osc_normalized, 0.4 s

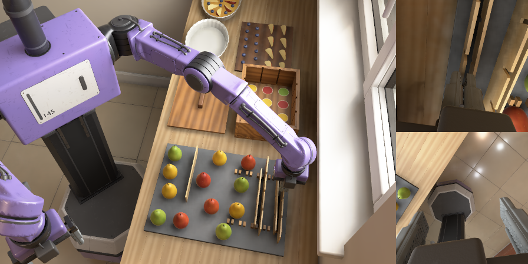R 553 -207 400, 0 0 -100, 0 -100 0, 94. L 647 427 81, 0 0 -100, -74 -68 0, 6. Base. Camera 929 -111 1205, -45 33 -83, 60 80 -1

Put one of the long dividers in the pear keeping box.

[0.000, 0.000, 0.000, 0.000, 0.000, 0.000, -1.00, 0.001, 0.001, -0.053, 0.000, 0.000, 0.000, 0.83, 0.000, 0.000, 0.000]
